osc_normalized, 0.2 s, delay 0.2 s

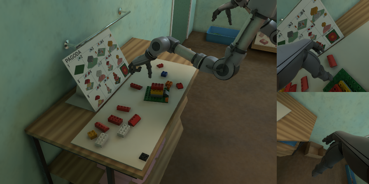R 401 -303 993, 1 -10 -100, 100 1 1, 96, tips 15 -12 123, 26 105 124, 5 106 125, -16 106 122, -40 102 103. L 521 378 869, 0 0 -100, -97 -24 0, 85, tips 15 3 124, 25 -96 125, 5 -96 125, -11 -40 65, -27 -38 59. Base. Camera -202 1265 1583, 52 -62 -59, -77 -64 0

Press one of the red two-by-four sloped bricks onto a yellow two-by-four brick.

[0.000, 0.000, 0.000, 0.000, 0.000, 0.000, -1.00, 0.000, 0.000, 0.000, 0.000, 0.000, 0.000, 0.000, 0.000, 0.000, 0.000, 0.000, 0.000, 0.000, 0.000, 0.000, 0.038, 0.007, -0.115, 0.000, 0.000, -0.018, -0.75, 0.000, 0.000, 0.000, 0.000, 0.000, 0.000, 0.000, 0.000, 0.000, 0.000, 0.000, 0.000, 0.000, 0.000, 0.000, 0.000, 0.000, 0.000]
